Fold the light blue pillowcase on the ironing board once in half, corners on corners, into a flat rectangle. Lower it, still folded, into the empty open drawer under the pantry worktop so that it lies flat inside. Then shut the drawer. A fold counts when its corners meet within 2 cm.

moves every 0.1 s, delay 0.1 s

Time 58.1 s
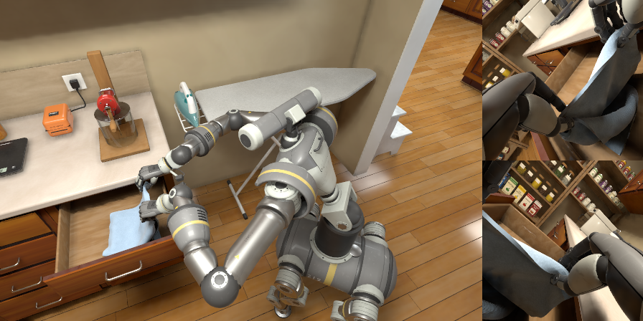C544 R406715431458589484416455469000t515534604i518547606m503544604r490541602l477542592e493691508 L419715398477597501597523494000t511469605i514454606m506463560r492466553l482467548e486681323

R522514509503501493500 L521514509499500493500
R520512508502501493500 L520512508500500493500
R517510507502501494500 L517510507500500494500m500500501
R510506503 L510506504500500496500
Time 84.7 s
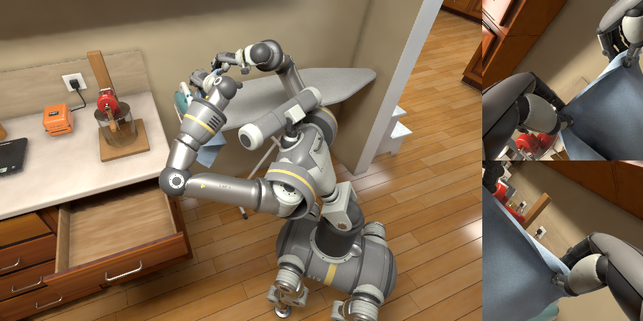C544 R477638516453586519420449532000t514535603i518548606m503545605r490541602l477542592e548653558 L463634484466580549547560435000t512467604i514455605m506462553r491464547l482465542e453654388

R531499539499509498500 L519499543501512503500
R531499536499509499500 L521500541501511502500
R531500533499508499500e536510506 L522501538501510502500
R530501531499507499500e536510504 L522501535501509502500
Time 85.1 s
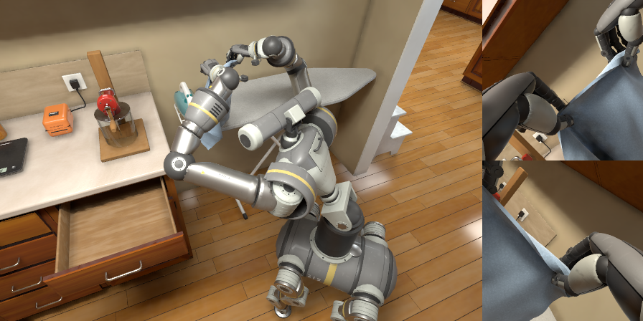C544 R491637532457587524425450543000t514535603i518548606m503545605r490541602l477542592e564658563 L472634503472579555533562429000t512467604i514455605m506462553r491464547l482465542e453654403

R530501529499506498500e533510502 L524500533501508502500e508493526
R530501527499506498500 L524501531501507501500e508492522
R529501525499506499500 L524501528501507501500e509493522
R528501524500506499500e523513501 L525501526501506501500
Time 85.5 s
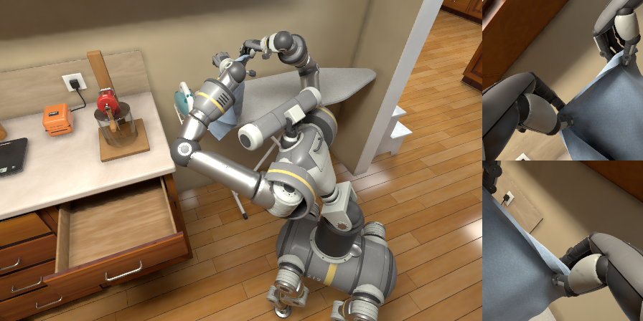C544 R506638547461588527429453552000t514535603i518548606m503545605r490541602l477542592e582664564 L484634519478577559522563426000t512467604i514455605m506462553r491464547l482465542e458651418

R528502522500505499500 L525501524500505501500
R526503521499504499500 L523503524500505501500
R526501519499504499500 L523502522500505501500
R525502518500504499500 L523502520500504501500e512495519
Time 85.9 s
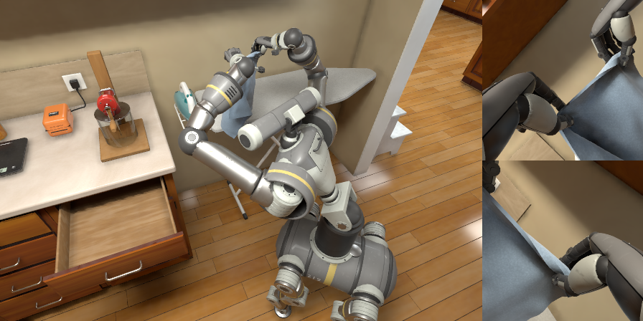C544 R517639555464589528431454557000t514535603i518548606m503545605r490541602l477542592e590668563 L494635529481577561516564424000t512467604i514455605m506462553r491464547l482465542e461650426

R524503517500504499500 L522502519501504501500e513487513
R523502516499503499500 L521502518501504501500e512490512
R520502514499503499500 L519503516500503501500e510503518
R514502510 L514503511e507508517
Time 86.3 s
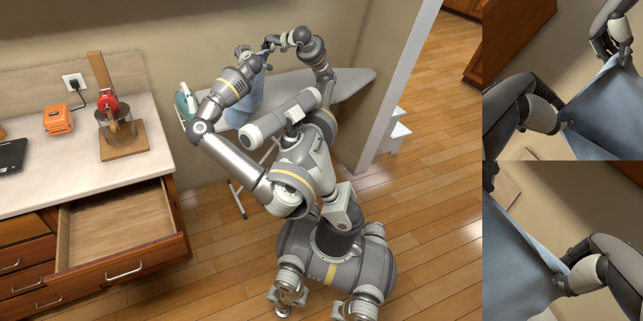C544 R527640562467590530434456561000t513535603i518548606m503545605r490541602l477542592e600672560 L504636537483576562510564424000t512467604i514455605m506462553r491464547l482465542e467646433

R506502504 L505501505
hold
R500499499
hold
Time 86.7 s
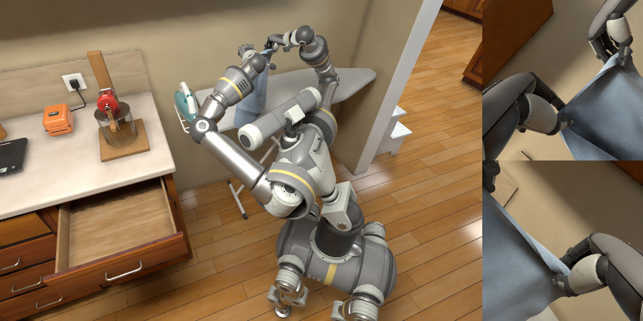C544 R530640564468590530434456561000t513535603i518548606m503545605r490541602l477542592e604674559 L506636539483577562509564424000t512467604i514455605m506462553r491464547l482465542e469648437

hold
hold
L500500500
hold
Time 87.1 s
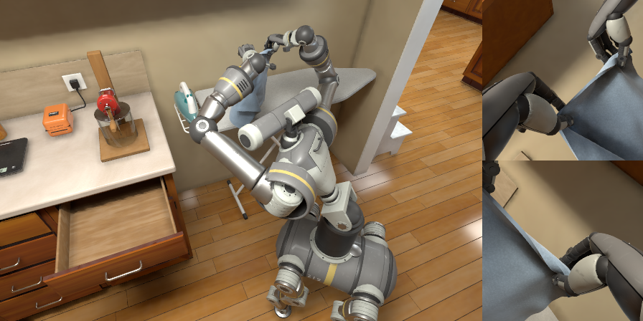C544 R530640564468590530434456561000t513535603i518548606m503545605r490541602l477542592e603673559 L506636539483577562509564424000t512467604i514455605m506462553r491464547l482465542e469648437

hold
hold
hold
hold
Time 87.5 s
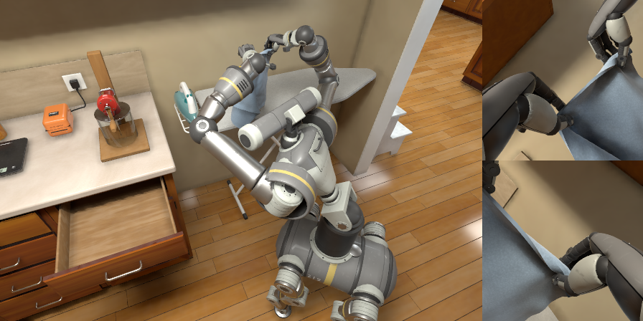C544 R530640564468590530434456561000t513535603i518548606m503545605r490541602l477542592e603673559 L506636540483577562509564424000t512467604i514455605m506462553r491464547l482465542e469648437

hold
hold
hold
hold
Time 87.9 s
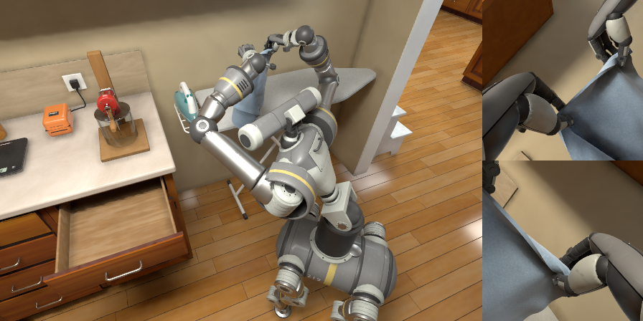C544 R530640564468590530434456561000t513535603i518548606m503545605r490541602l477542592e603673559 L506636540483577562509564424000t512467604i514455605m506462553r491464547l482465542e469648437

hold
hold
hold
hold
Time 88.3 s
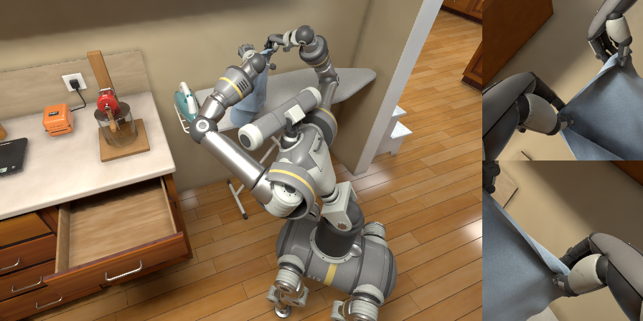C544 R530640564468590530434456561000t513535603i518548606m503545605r490541602l477542592e603673559 L506636540483577562509564424000t512467604i514455605m506462553r491464547l482465542e469648437

hold
hold
hold
hold
